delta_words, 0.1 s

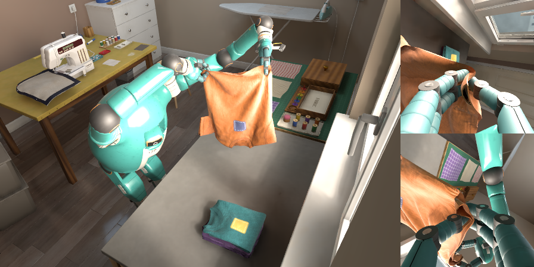R -4 559 1112, 50 50 70, -15 -75 64, 0, tips 0 -5 146, 12 4 148, -12 4 147. L 241 560 1083, -7 55 -83, -11 -83 -55, 0, tips 0 7 146, 12 -5 148, -12 -4 147. Base. Camera 1066, -3 62 78, 100 5 0

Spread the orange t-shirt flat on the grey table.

R right 0t500523486i500479489m500482490 L right 0t500476486i500521489m500519489 B500500500
